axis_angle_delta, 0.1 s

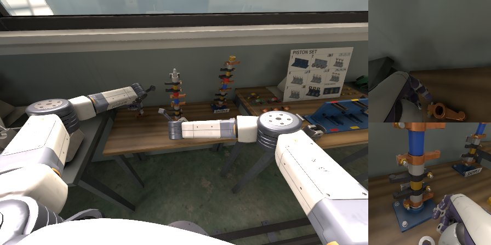R 576 161 52, 23 44 -87, 89 -46 0, 28, tips 17 17 107, 16 77 107, 6 43 74, -10 40 66, -22 39 59. L 671 441 49, 0 0 -100, -50 -86 0, 26, tips 15 -18 125, 15 -75 125, 6 -44 74, -10 -40 66, -22 -39 60. Base. Head 12 46. Camera 129 18 584, 68 15 -72, 21 -98 0

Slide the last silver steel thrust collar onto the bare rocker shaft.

right position: -0.6 0.8 -1.9; rotation: 0.10 -0.13 -0.99 0.5; gripper: 2.8; thumb: 0.0 0.0 0.0; index: 0.0 0.0 0.0; middle: 0.0 0.0 0.0; ring: 0.0 0.0 0.0; little: 0.0 0.0 0.0
left position: 0.0 0.0 0.0; gripper: 2.5; index: 0.0 0.0 0.0; middle: 0.0 0.0 -0.1; ring: 0.0 0.0 -0.1; little: 0.0 0.0 0.0
head: 0.1 0.0
